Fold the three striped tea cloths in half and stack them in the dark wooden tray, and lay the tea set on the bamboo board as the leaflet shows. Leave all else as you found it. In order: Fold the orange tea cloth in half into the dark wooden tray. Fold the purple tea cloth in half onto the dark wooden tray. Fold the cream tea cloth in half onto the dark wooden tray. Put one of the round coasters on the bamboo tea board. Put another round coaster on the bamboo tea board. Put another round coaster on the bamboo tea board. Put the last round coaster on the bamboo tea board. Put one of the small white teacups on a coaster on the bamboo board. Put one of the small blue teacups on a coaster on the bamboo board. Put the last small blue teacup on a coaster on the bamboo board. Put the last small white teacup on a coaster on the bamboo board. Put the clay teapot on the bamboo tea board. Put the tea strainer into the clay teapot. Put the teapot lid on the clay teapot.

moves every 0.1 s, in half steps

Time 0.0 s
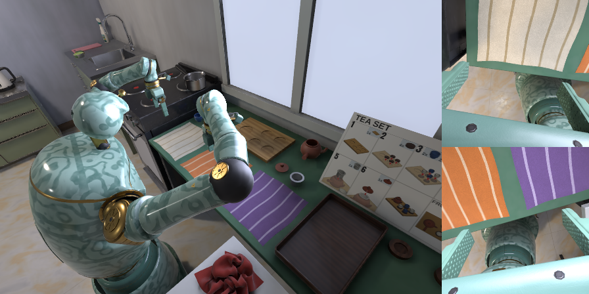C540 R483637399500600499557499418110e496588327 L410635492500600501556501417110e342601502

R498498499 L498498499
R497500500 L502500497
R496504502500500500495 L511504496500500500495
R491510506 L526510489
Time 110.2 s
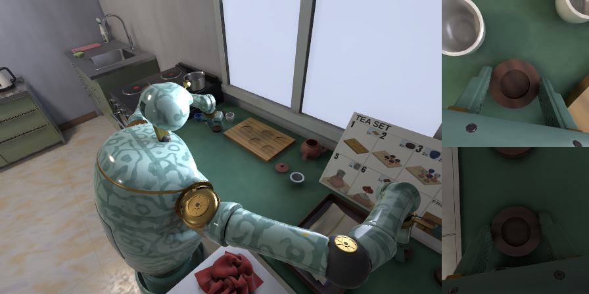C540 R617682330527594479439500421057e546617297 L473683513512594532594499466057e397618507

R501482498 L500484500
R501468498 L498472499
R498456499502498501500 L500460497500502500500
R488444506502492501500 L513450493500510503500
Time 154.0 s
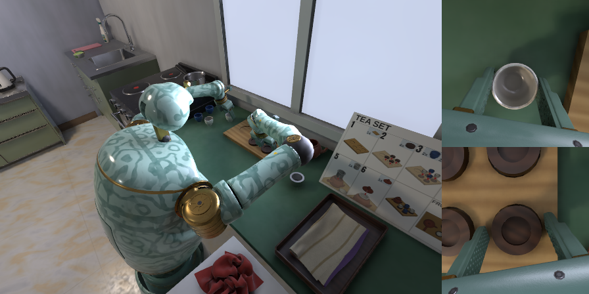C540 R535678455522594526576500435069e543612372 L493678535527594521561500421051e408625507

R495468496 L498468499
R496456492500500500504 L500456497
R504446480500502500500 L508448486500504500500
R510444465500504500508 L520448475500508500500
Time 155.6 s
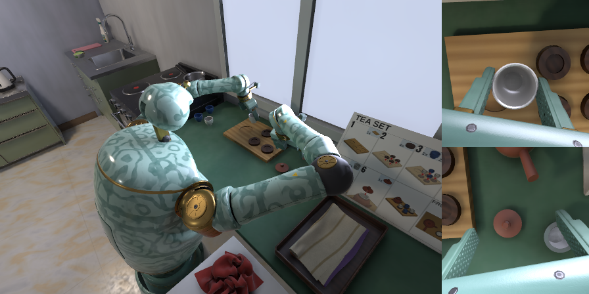C540 R553657420523594526573500432096e551599334 L527661498531594512537500407051e439616499

R520494465 L557496438501512498500
R519496467498502499503 L556498440501512498500
R518496468 L556500440501512498500
R518496471500500500504 L555504441498510499500
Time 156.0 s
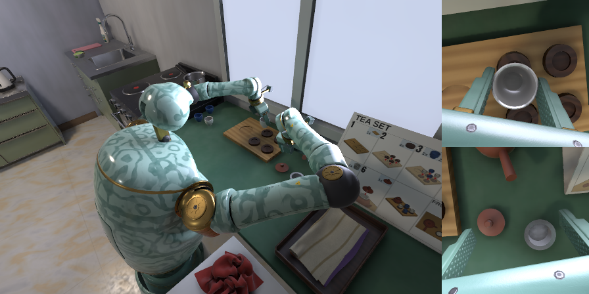C540 R557656413524594525573500431103e551600327 L540662485532594510528500404051e451617491

R517496475 L554508443498508499500
R514496480 L551512446501506498500
R509498482 L545512454501506498500
R506498487500500500503 L536510462
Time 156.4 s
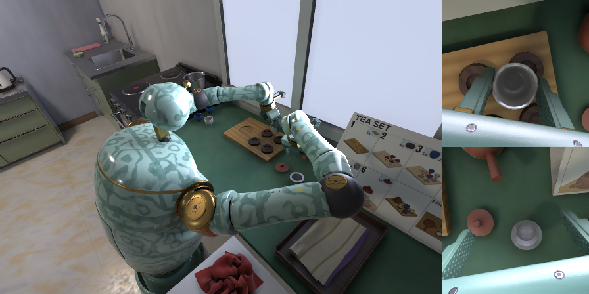C540 R560656409524594525573500432107e551601322 L551664474533594508523500403051e462618482

R505498491 L523506475501502498500
L513502484501502498500
R500498497 L505500494
hold
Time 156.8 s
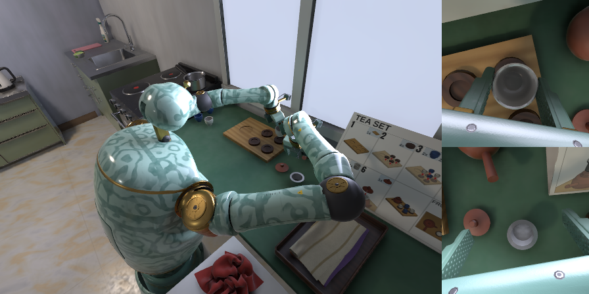C540 R561656408524594526573500432110e551601321 L554665470533594508522500402051e465619478

hold
hold
L500502500
L500506500
L500510500
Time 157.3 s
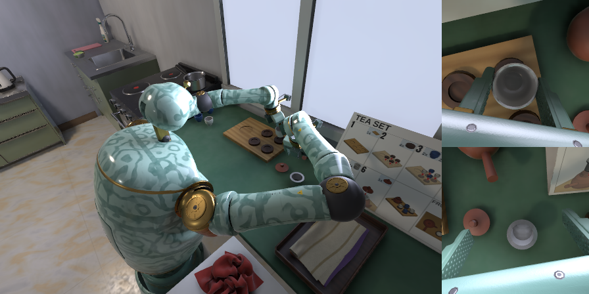C540 R561656408524594525573500432110e551601321 L555666471533594508522500402051e466620478

L500514500
L500516500
L500516500
L500512500
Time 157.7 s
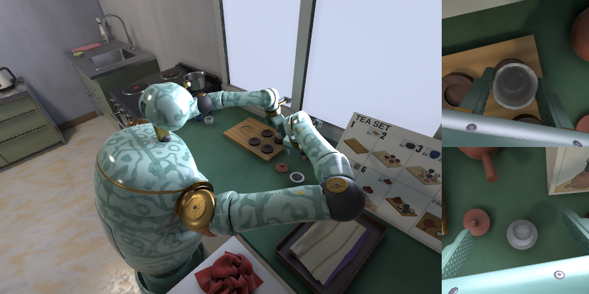C540 R561656408524594525573500432110e551601321 L555670471533594508522500402051e466622478

L500508500
hold
hold
hold
L499498502
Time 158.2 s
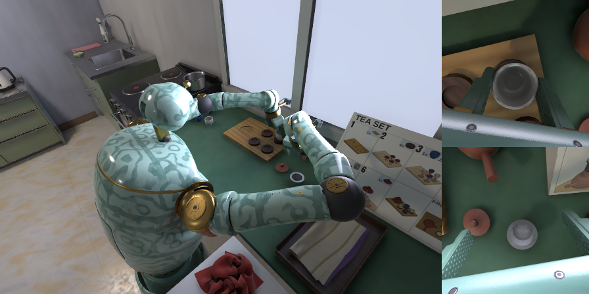C540 R561656408524594525573500432110e551601321 L555671471533594508522500402051e466622477

L499502502
L497504500
L498504499
L498504499
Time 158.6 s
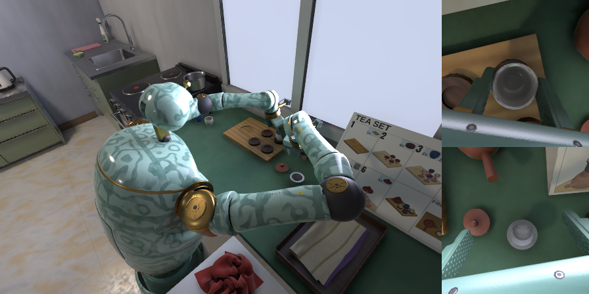C540 R561656408524594525573500432110e551601321 L555672471533594508522500402051e466623478

L498504499
L500504500
L500504500
L498504499
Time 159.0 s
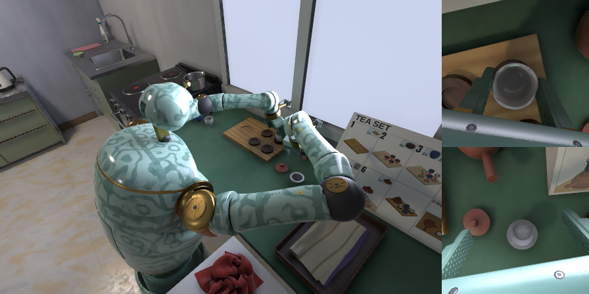C540 R561656408524594525573500432110e551601321 L555673471533594508522500402051e466624477

L498498499
hold
hold
hold
hold
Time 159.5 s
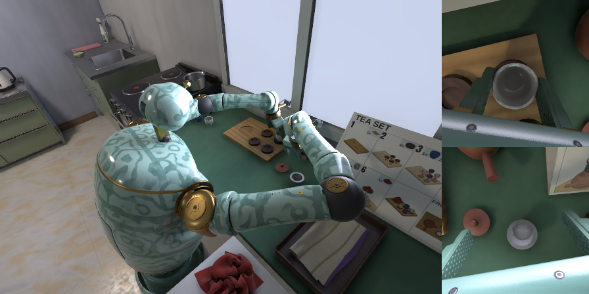C540 R561656408524594525573500432110e551601321 L555673471533594508522500402051e466624478

hold
L498498499500500500514
hold
hold
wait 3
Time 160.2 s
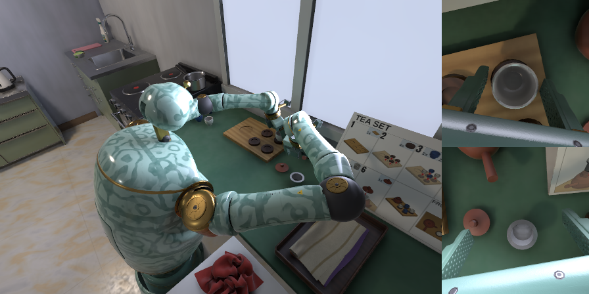C540 R561656408524594525573500432110e551601321 L555673471533594508522500402065e466623478

L497490500
L496480499
L491464498
L488452498500498500500
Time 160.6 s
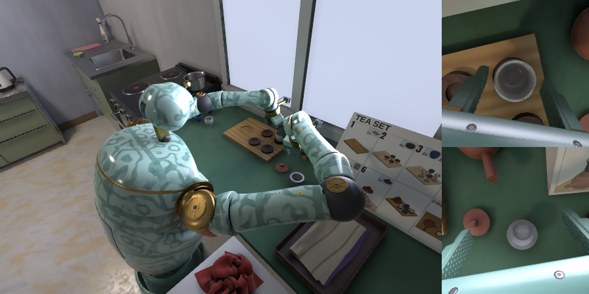C540 R561656408524594525573500432110e551601321 L554668471533594508522500402065e465621478

L477456510500490500500
L463468524500482500500
L442478546500476500500
L429482566499472502500
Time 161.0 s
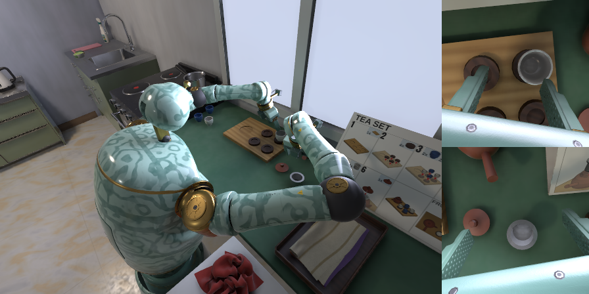C540 R561656408523594526573500432110e551601321 L545661478533594513536500407065e459617485

L421488575499472502500
L425494573499472502500
L433496567499470502500
L439498559499470502500
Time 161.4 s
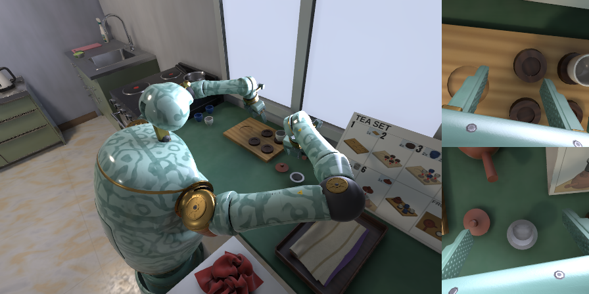C540 R561656408524594526573500432110e551601321 L530660492529594518555499416065e445615495

L443500554500472500500
L446500554502472501500
L447500553500470503500
L450500549499470502500
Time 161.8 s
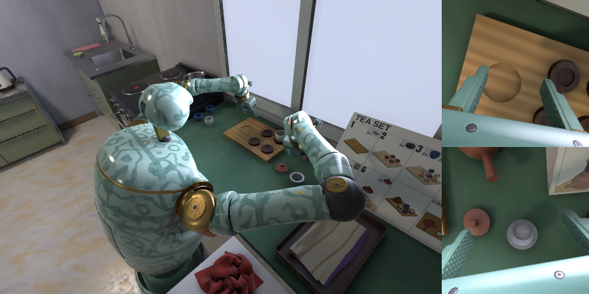C540 R561656408524594526573500432110e551601321 L519660504524594524571500430065e435613500

L450500549500472500500
L450500549500472500500
L451500548500470500500
L452500546499470502500
